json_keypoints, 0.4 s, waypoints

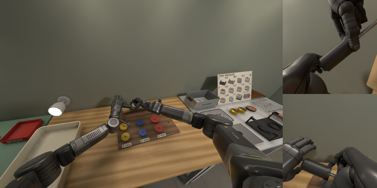R 613 -83 133, 23 75 -62, 97 -10 23, 18, tips 16 24 124, 16 69 125, 7 45 63, -10 43 56, -22 42 51. L 662 11 147, 87 15 -47, -47 51 -72, 69, tips 15 -4 124, 21 -88 126, 4 -89 125, -12 -90 122, -28 -95 107. Base. Head -15 36. Camera 81 -24 646, 78 -21 -59, -26 -97 0
{"right": {"points": [585.4, -173.5, 207.2, 594.2, -81.1, 128.9, 630.9, -84.9, 137.6], "thumb": [16.1, 23.9, 124.2], "index": [16.4, 68.7, 125.2], "middle": [6.6, 44.9, 62.8], "ring": [-10.0, 43.3, 55.9], "little": [-21.9, 41.9, 51.1]}, "left": {"points": [557.4, -6.4, 203.5, 640.8, 34.2, 115.1, 683.0, -11.9, 179.2], "thumb": [15.2, -4.3, 124.4], "index": [20.9, -88.3, 125.5], "middle": [4.1, -89.3, 125.3], "ring": [-12.4, -89.5, 121.6], "little": [-28.0, -95.0, 107.0]}, "base": [0.0, 0.0, 0.000], "head": [-0.260, 0.628]}

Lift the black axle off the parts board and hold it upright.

{"right": {"points": [586.1, -173.5, 207.4, 602.1, -81.8, 130.9, 624.4, -84.1, 136.2], "thumb": [19.5, 52.0, 115.1], "index": [19.0, 42.0, 116.1], "middle": [6.6, 45.0, 62.7], "ring": [-10.1, 43.5, 55.7], "little": [-21.5, 41.9, 51.3]}, "left": {"points": [558.6, -56.3, 179.5, 647.3, -21.6, 99.1, 678.9, -56.1, 147.1], "thumb": [15.2, -13.2, 124.4], "index": [20.9, -79.4, 125.6], "middle": [4.1, -79.8, 125.3], "ring": [-12.4, -80.6, 121.6], "little": [-27.2, -83.4, 109.3]}, "base": [0.0, -0.1, 0.000]}
